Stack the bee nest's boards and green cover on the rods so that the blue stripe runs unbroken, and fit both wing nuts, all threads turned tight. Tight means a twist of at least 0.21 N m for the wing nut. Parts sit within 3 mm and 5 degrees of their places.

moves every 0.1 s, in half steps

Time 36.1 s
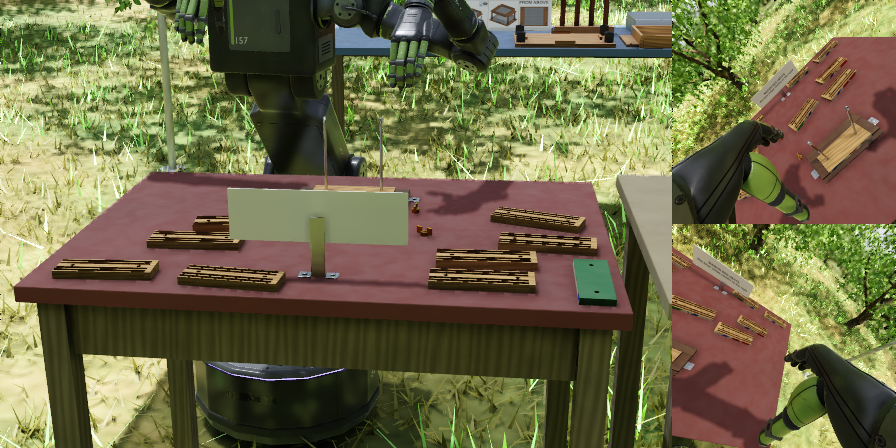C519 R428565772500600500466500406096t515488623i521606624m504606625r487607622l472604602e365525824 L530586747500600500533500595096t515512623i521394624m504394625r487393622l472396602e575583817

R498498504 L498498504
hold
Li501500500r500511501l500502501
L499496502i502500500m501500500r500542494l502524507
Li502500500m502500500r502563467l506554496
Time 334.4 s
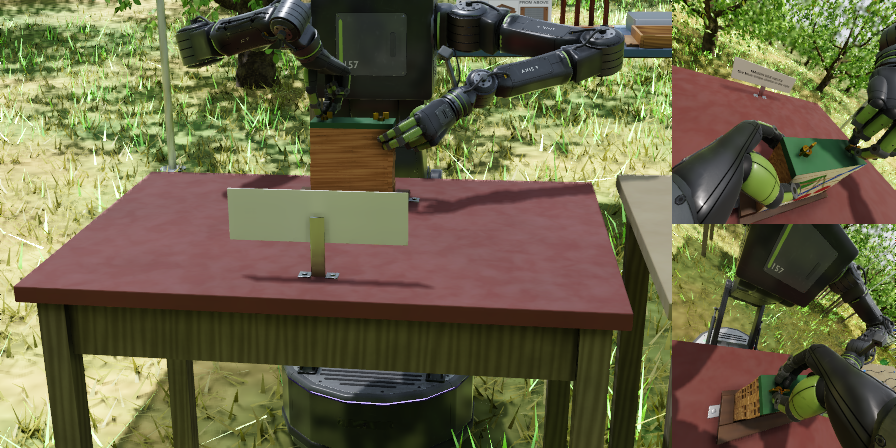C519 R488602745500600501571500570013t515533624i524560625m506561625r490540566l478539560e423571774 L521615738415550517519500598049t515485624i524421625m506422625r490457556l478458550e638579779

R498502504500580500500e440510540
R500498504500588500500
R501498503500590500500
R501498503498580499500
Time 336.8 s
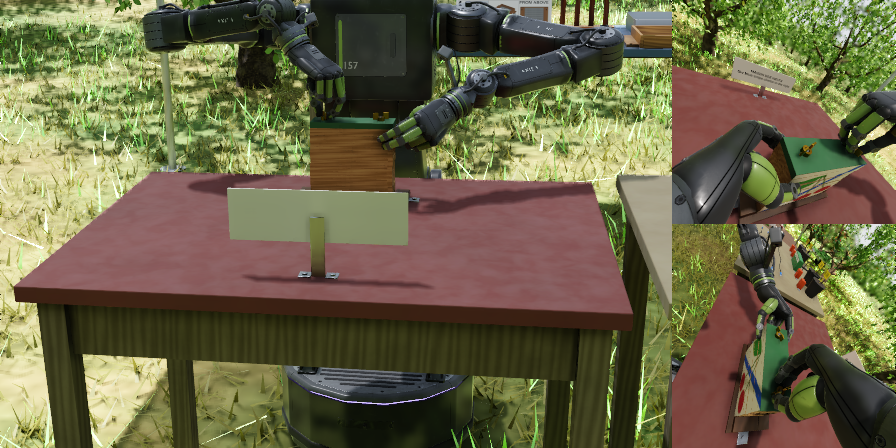C519 R488602745500600500580500440014t515532624i524560625m506561625r490540566l478539560e402566792 L520615738415550517520500598049t515485624i524421625m506422625r490457556l478458550e638579779

R499498502500560500500
R498498504500554500500
R498498504500532500500t503504499e504484497
Rm500493497
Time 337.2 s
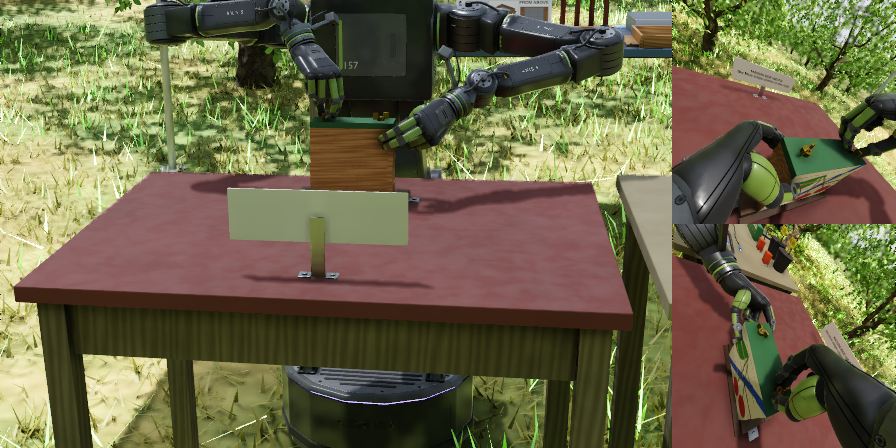C519 R489602745500600500559500419014t515532624i524560625m506561625r490540566l478539560e403562792 L521615738415550517520500598049t515485624i524421625m506422625r490457556l478458550e638579779

Rm500493498
Rt502504500
R499498502500508500500
R499500502500532500500
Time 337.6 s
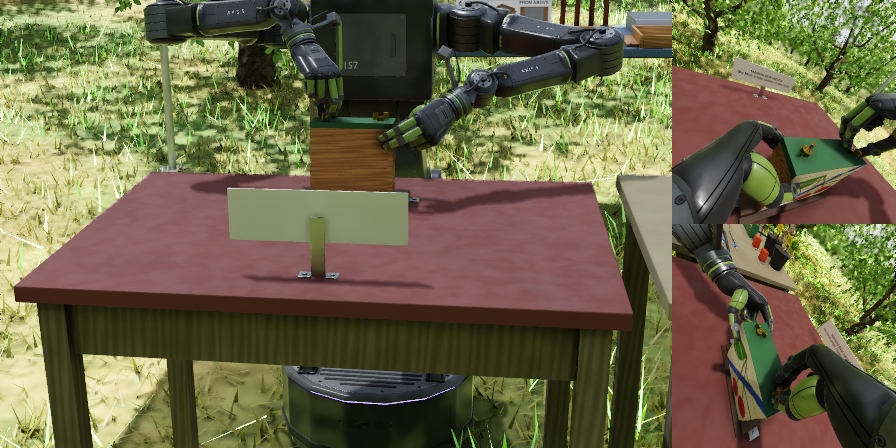C519 R489602744500600500554500416014t515532625i524560625m506561626r490540566l478539560e404562791 L521615738415550517519500598049t515485624i524421625m506422625r490457556l478458550e638579779

R499500502500552500500t502505499m500494497
R499500502500560500500 Lt500465490
R499500502500554500500
R499500502500530500500m499493497
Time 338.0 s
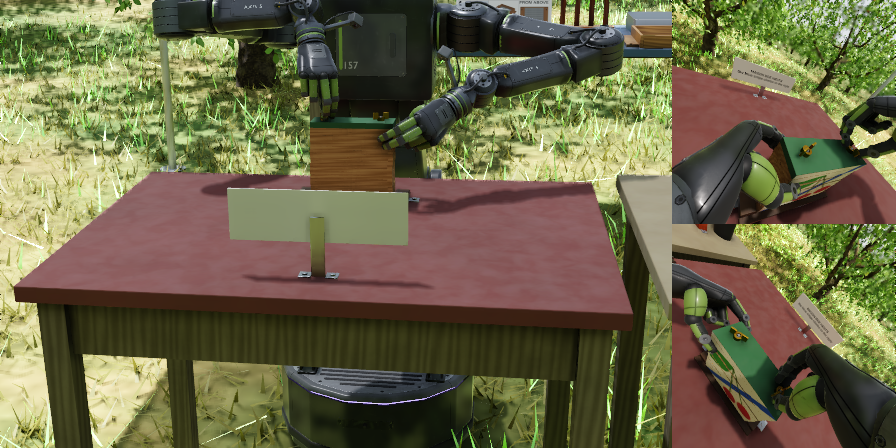C519 R489602744500600500517500402014t514532625i524560625m507561625r490540566l478539560e409558786 L521615738415550517519500598049t515485624i524421625m506422625r490457556l478458550e638579779

R498500504500510500500
Rt504506498
hold
Rm498492497
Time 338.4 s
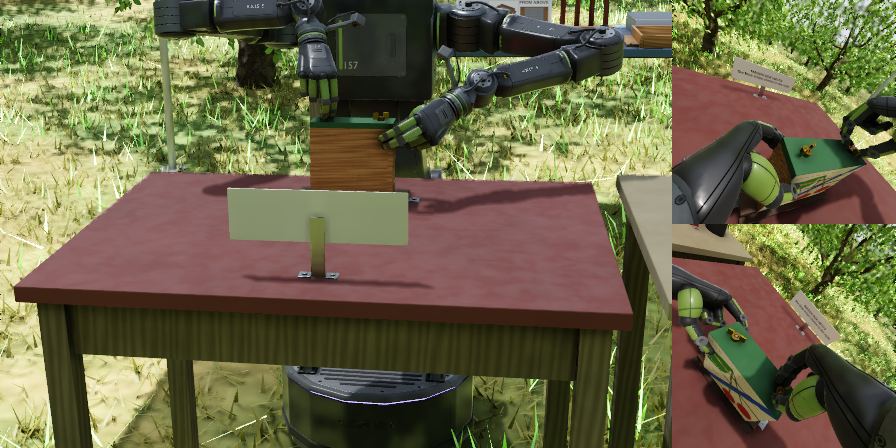C519 R489602744500600500516500401014t514532624i524560625m507562625r490540566l478539560e410558786 L520614738415550517519500598049t514485624i524421625m506422625r490457556l478458550e638579779

R497500501502516501500
R498500499502536501500
R498498499500548500500t504506499e537478474
R497498501500550500500
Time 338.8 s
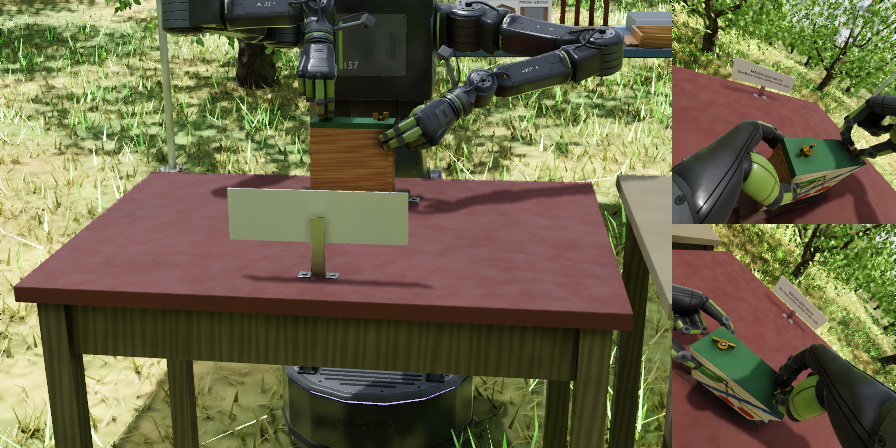C519 R489602744500600500489500401014t514532624i524560625m506561625r490540566l478539560e415555782 L521614738415550517519500598049t514485624i524421625m506422625r490457556l478458550e638579779

R498498504500536500500
hold
Rt505507498
hold
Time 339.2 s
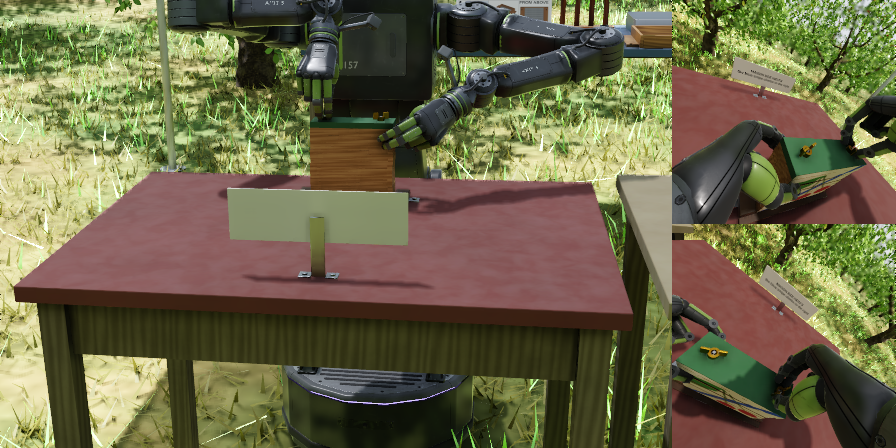C519 R489602744500600500479500402014t515532624i524560625m506561625r490540566l478539560e418554779 L520614738415550517519500598049t514485624i524421625m506422625r490457556l478458550e638579779

Rt505507498
R497500501500516500500m500492497
R497500501500538500500e533482483
R497500501499552502500t505508499e546458483
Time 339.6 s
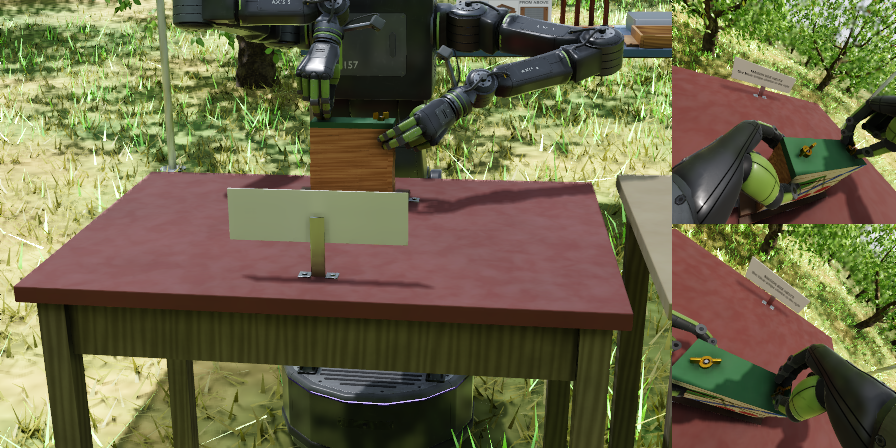C519 R489602744500600500462500408015t513531624i524560625m507562625r490540566l478539560e421552778 L521614738415550517519500598049t514485624i524421625m506422625r490457556l478458550e638579779

R499500502499554502500e551446487
R498500504500538500500e537462493
R496500503500518500500t510510498m498490496
Rt512510498
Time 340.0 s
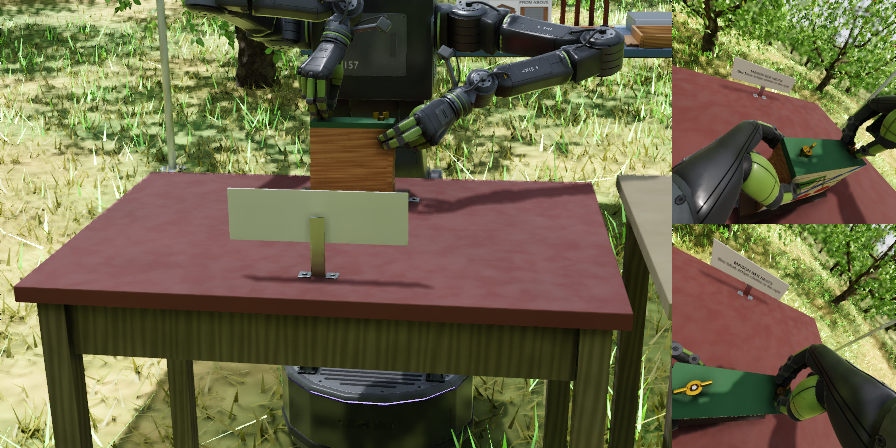C519 R489602744500600500442500418016t510531625i524560625m507563626r490540566l478539560e429544776 L521614738415549517519500598049t514485624i524421625m506422625r490457556l478458550e638579779

Rt513511497
Rt513511497m498489495
Rt514511497
Rt515512497m498488495
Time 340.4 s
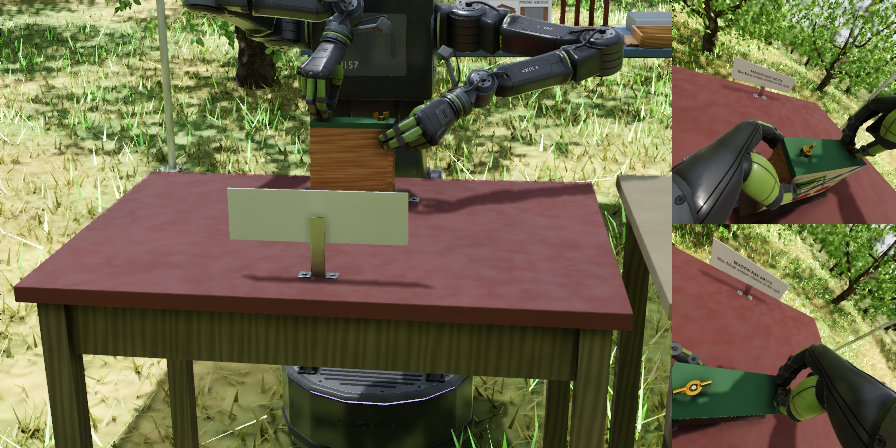C519 R489602744500600500442500418016t511531625i524560625m507563626r490540566l478539560e429544776 L521614738415550517519500598049t514485624i524421625m506422625r490457556l478458550e638579779

R496500503500508500500e506490501
R495500502500518500500t515513496e519474503
R497500501500524500500t515513496m498488495e525464503
R499500502500524500500e528466502
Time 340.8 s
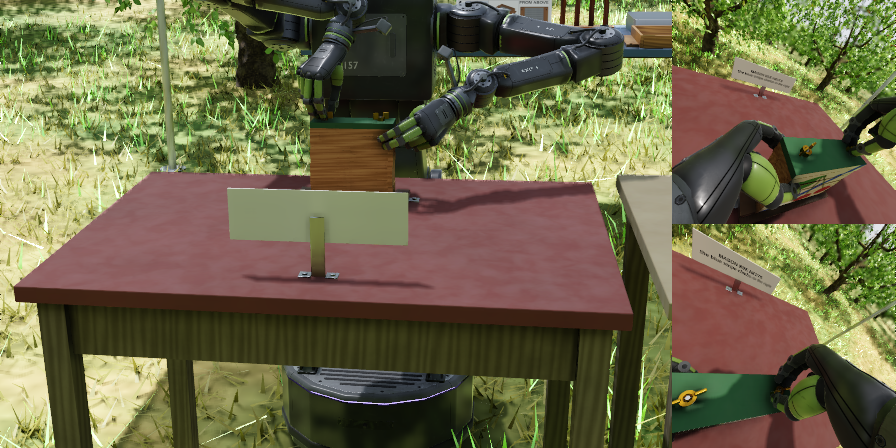C519 R488602744500600500433500426012t519533624i524560625m506560625r490540566l478539560e432539777 L520615738415550517519500598049t514485624i524421626m506422625r490457556l478458550e638579779

R501498503500516500500
R501498503500508500500 Lt502465491
Rt506510497
hold
Rt505509497
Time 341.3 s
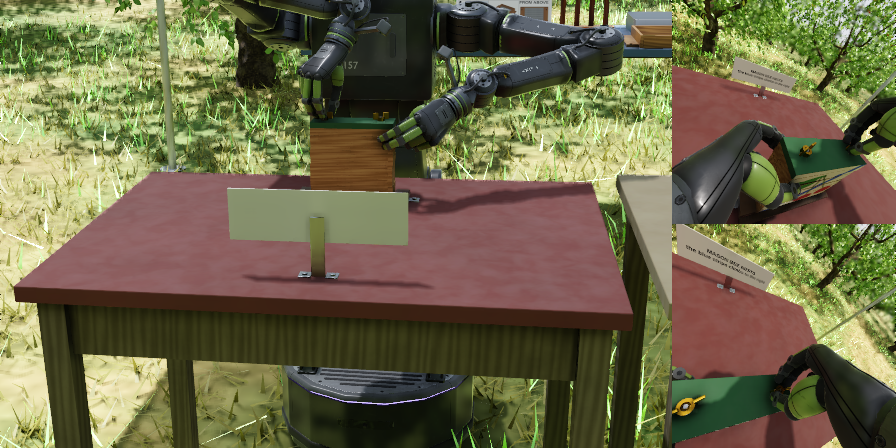C519 R488602744499600500429500429011t519534624i524560625m506560625r490540566l478539560e434537777 L521615738415550517519500598049t515485624i524421626m506422625r490457556l478458550e638579779

R500498500501514498500t504509498e516480503
R498498499500532500500m500491496e532470502
R498498499500550500500t504508498
R497498501500564500500t504509498e546492489
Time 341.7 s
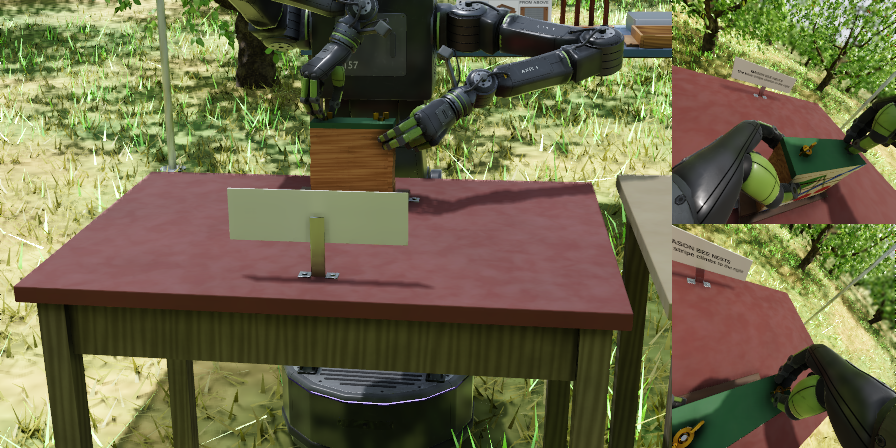C519 R488602743500600501413500451012t517534624i524560625m506560625r490540566l478539560e440533776 L521615738415550517519500598049t515485624i524421626m506422625r490457556l478458550e638579779

R497500501500564500500e548480497
R499498502500552500500m499492496e544476501
R499498502500532500500t504509497
R499500502500514500500
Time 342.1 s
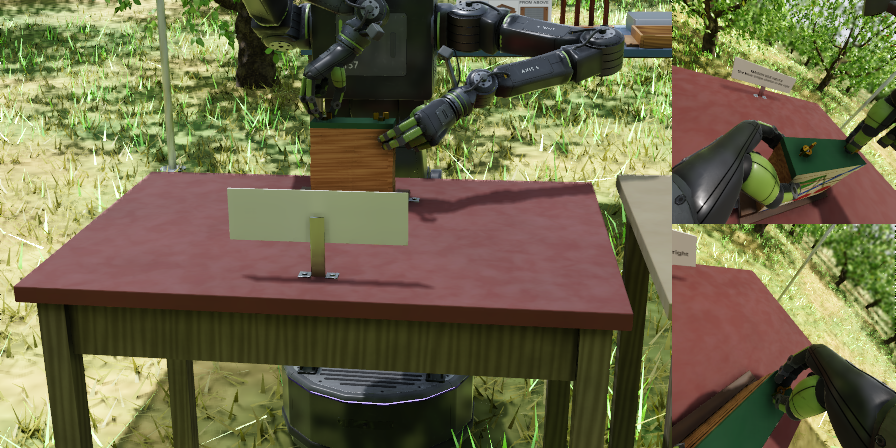C519 R488602743500600500402500481014t513533625i524560625m506562626r490540566l478539560e448530776 L521615738415550517519500598049t515485624i524421626m506422625r490457556l478458550e638579779

hold
R498500504
R498500504500500500500t508510497
R498496504500482500500m500489495e495492506
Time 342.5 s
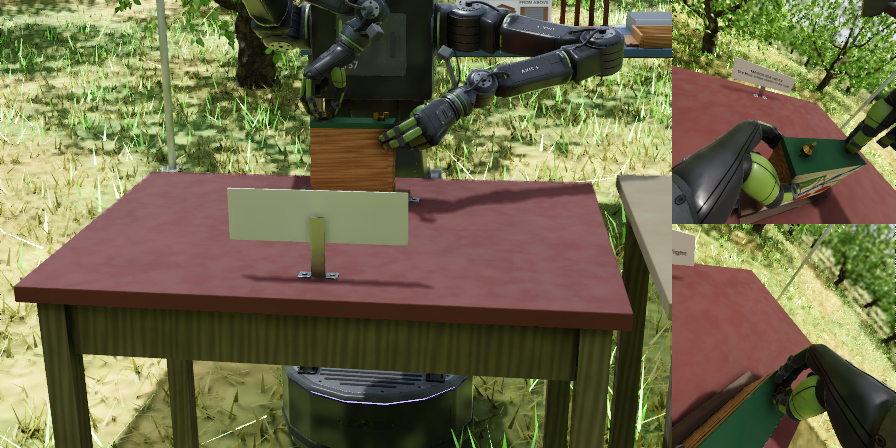C519 R488602743500600500402500479013t514533624i524560625m506562625r490540566l478539560e448530776 L521615738415550517519500598049t515485624i524421626m506422625r490457556l478458550e638579779

R498492504500458500500
R498486504500432500500
R499478502498410499500e438488532
R500476504498398499500t503508498m499493497e421492539
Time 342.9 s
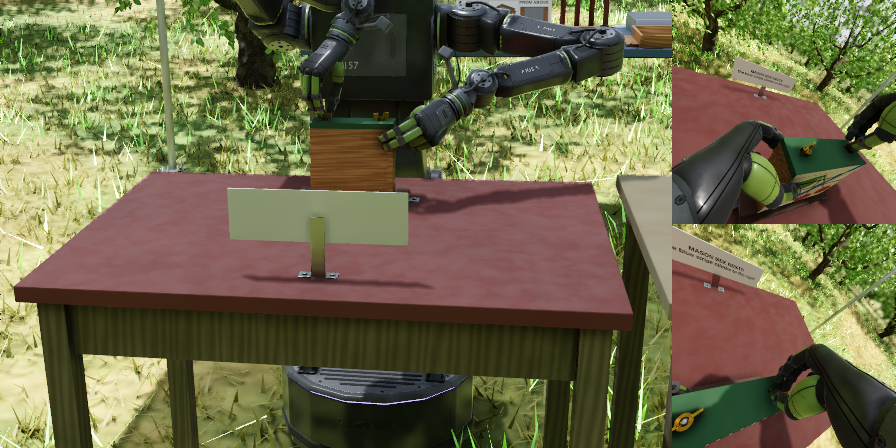C519 R488599743500600500429500429003t520538623i524560625m506553622r490540566l478539560e439527780 L521615738415550517519500598049t515485624i524421626m506422625r490457556l478458550e638579779

R499478506500396500500t502506499m499497499e409508540
R499486506500396500500t497496502m500505503e402526541
R500496504501394498500t495492502m500508503e401542543
R500500504500398500500m501508503
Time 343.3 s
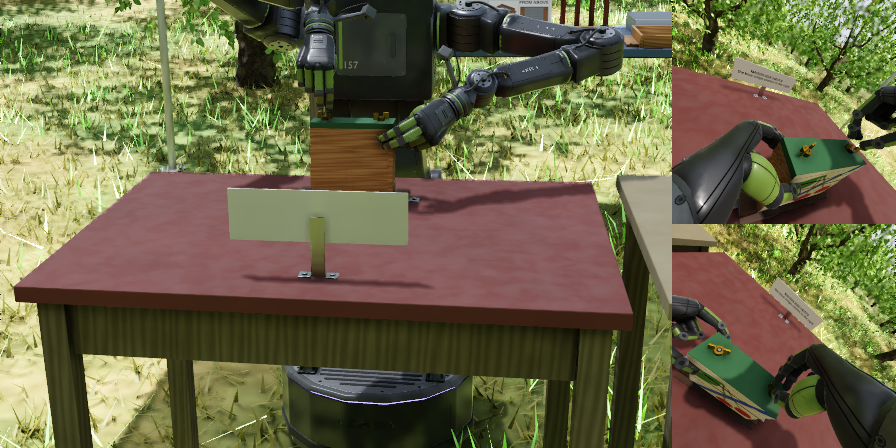C519 R489597744500600500501500400008t517536624i524560625m506558624r490540566l478539560e419532790 L521615738415550517519500598049t515485624i524421626m506422625r490457556l478458550e638579779

R497498505500402500500t497495501
R497498505500406500500
R498498504501414498500e458544522
R498498504501418498500
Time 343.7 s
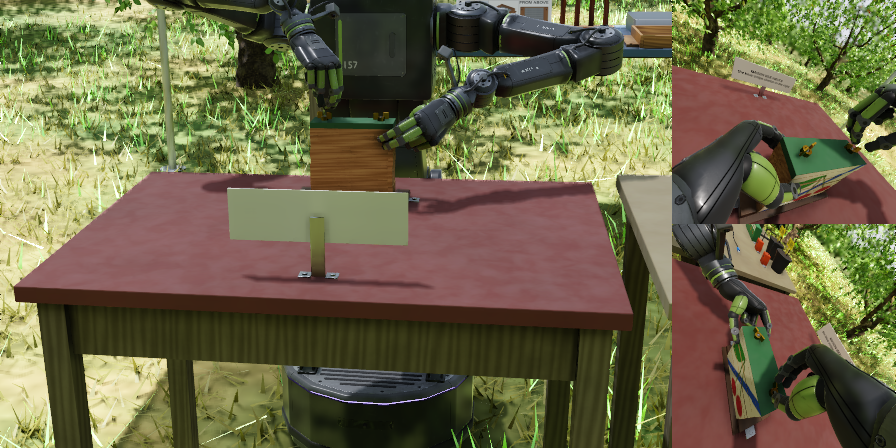C519 R489597745500600500564500423013t515532625i524560625m507561625r490540566l478539560e405543796 L521615738415550517519500598049t515485624i524421626m506422625r490457556l478458550e638579779

R498498504500418500500e480566490
R497498501500416500500e492592471
R495500502500412500500e508590461
R496500503500404500500
